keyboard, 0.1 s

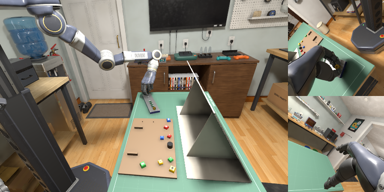R -226 221 105, 56 77 -32, 67 -64 -38, 96, tips 15 -12 123, 21 106 124, 4 106 125, -13 107 122, -28 104 102. L -13 436 811, 0 100 0, 48 0 88, 7, tips 14 -37 124, 24 -59 125, 6 -58 125, -10 -43 56, -22 -42 51. Base. Camera 471, -4 49 87, 100 7 0

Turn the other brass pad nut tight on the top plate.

L> x7 thumb 1 4 1 index 1 -3 1 middle 0 -3 1
